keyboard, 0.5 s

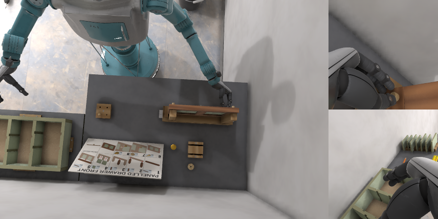R -628 1079 185, 25 55 -80, -97 13 -21, 96, tips 15 -12 123, 21 106 124, 4 106 125. L 330 1379 183, -2 -1 -100, -86 -51 2, 8, tips 15 -36 125, 24 -57 126, 7 -62 126. Base. Camera 2244, 0 99 12, 100 0 0

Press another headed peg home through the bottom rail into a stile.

L> s4 x8 thumb 1 -11 -2 index 0 8 -2 middle -1 7 -2
